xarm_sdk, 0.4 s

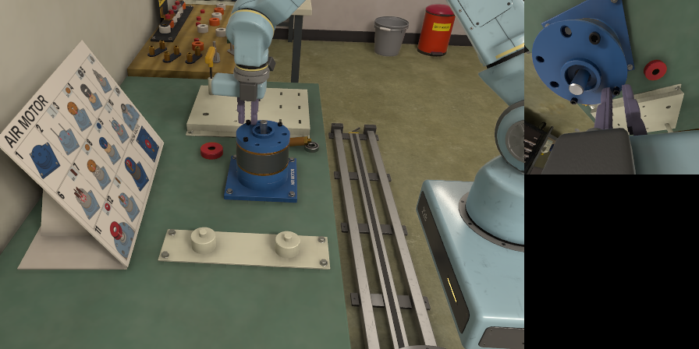R 520 -223 113, 0 0 -100, 99 -10 0, 14. Base. Camera 463 624 574, 3 -81 -58, -100 -5 2
arm.set_servo_cartesian([520.5, -223.5, 112.7, 179.9, 0.1, 84.0])
arm.set_gripper_position(168)
base.move(0.0, 0.0, 0.0)

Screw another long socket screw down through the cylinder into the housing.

arm.set_servo_cartesian([522.1, -229.3, 113.0, 179.9, 0.1, 133.1])
